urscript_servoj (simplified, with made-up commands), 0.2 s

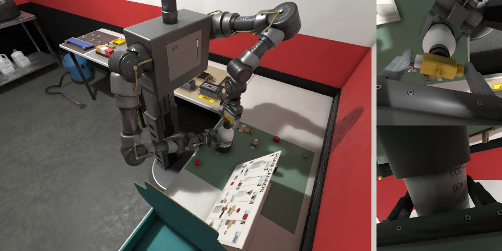R joints 13 24 -77 99 14 -4 -159, 377 64 89, 51 84 -17, -85 52 0, 87. L joints 109 -1 -126 123 -49 -2 -78, 374 58 225, 0 -1 -100, -97 26 0, 94. Torso joints 920. Base. Camera 681 -568 907, -47 49 -73, 74 68 -1
right: servoj([0.2297, 0.4218, -1.3357, 1.7252, 0.2426, -0.0666, -2.7812])
right: rq_move(53)
left: servoj([1.9045, -0.0153, -2.1930, 2.1510, -0.8636, -0.0356, -1.3598])
left: rq_move(36)
set_torso([0.920])
set_base([0.000, 0.000, 0.0000])

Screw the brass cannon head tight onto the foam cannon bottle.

right: servoj([0.2292, 0.4215, -1.3359, 1.7223, 0.2432, -0.0628, -2.7811])
right: rq_move(60)
left: servoj([1.8865, -0.0068, -2.1695, 2.1550, -0.8977, -0.0461, -0.8151])
set_torso([0.921])
